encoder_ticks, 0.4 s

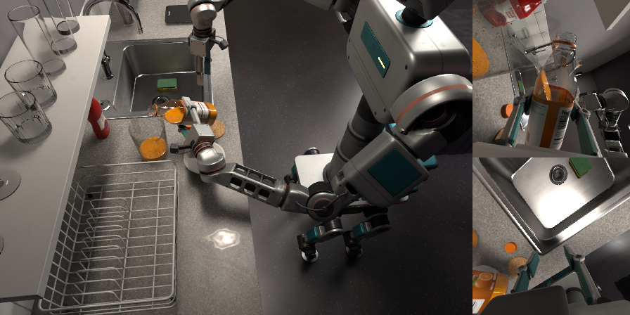R joints 104 28 -105 76 -108 99 -140, 647 -208 130, 5 1 -100, -40 -91 -3, 60. L joints 46 16 -35 68 -79 54 -27, 725 0 152, 34 -94 0, -44 -16 88, 71. Torso joints 337. Camera 620 825 960, -6 -60 -80, -100 9 0
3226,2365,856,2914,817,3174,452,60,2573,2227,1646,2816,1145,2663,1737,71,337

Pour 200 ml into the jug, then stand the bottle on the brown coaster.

3227,2366,856,2916,816,3174,453,60,2569,2220,1652,2802,1146,2671,1610,68,337
